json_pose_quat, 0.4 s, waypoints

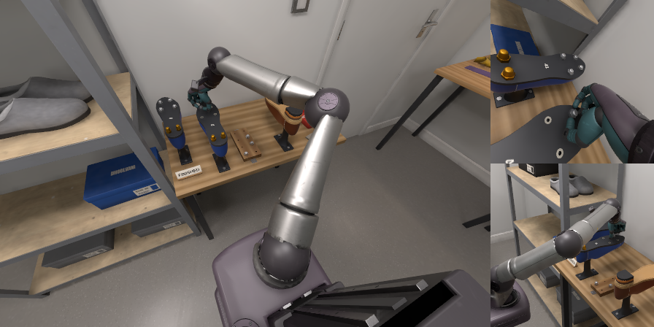R 660 31 167, -1 -2 -100, 81 59 -1, 12, tips 17 28 106, 17 66 108, 6 43 74, -10 41 66, -22 39 59. Base. Camera 10 122 626, 56 -25 -79, -40 -91 0
{"arm": {"position": [0.660, 0.031, 0.167], "rotation": [0.001, 0.453, 0.891, -0.009], "gripper": 0.012, "thumb": [0.017, 0.028, 0.106], "index": [0.017, 0.066, 0.108], "middle": [0.006, 0.043, 0.074], "ring": [-0.010, 0.041, 0.066], "little": [-0.022, 0.039, 0.059]}, "base": [0.000, 0.000, 0.000]}

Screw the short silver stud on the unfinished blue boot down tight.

{"arm": {"position": [0.661, 0.030, 0.167], "rotation": [0.001, 0.260, 0.966, 0.000], "gripper": 0.005, "thumb": [0.017, 0.032, 0.107], "index": [0.018, 0.059, 0.108], "little": [-0.022, 0.039, 0.060]}}
